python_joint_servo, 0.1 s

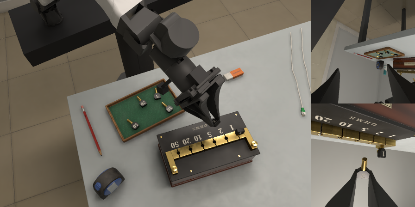R joints 20 45 72 -2 93 4, 680 -86 143, 87 26 -42, -27 96 4, 19. L joints 42 -41 150 20 74 4, 214 92 154, 37 -71 -60, 77 59 -22, 75. Camera 848 -293 648, -46 20 -87, 48 88 -5
right.servo_j([0.342, 0.791, 1.256, -0.039, 1.621, 0.064])
right.gripper.move(0.019)
left.servo_j([0.741, -0.721, 2.616, 0.354, 1.294, 0.064])
left.gripper.move(0.075)

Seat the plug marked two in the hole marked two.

right.servo_j([0.343, 0.912, 1.131, -0.123, 1.578, 0.024])
right.gripper.move(0.009)
